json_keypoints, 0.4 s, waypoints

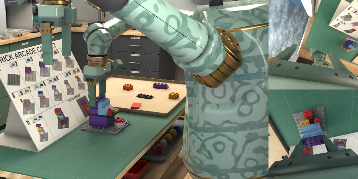R 457 -159 90, 1 0 -100, 18 98 1, 62. L 444 217 307, 0 0 -100, 0 -100 0, 110. Base. Camera 51 1220 499, 19 -95 -25, -98 -20 1
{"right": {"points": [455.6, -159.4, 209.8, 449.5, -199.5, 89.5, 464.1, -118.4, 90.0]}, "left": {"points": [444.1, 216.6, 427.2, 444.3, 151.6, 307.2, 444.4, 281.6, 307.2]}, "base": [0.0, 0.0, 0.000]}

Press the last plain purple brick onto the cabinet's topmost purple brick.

{"right": {"points": [456.6, -159.6, 192.4, 450.8, -194.6, 72.1, 463.6, -123.2, 72.6]}, "left": {"points": [446.2, 216.6, 426.4, 446.1, 151.6, 306.4, 446.2, 281.6, 306.4]}, "base": [0.0, 0.1, 0.000]}
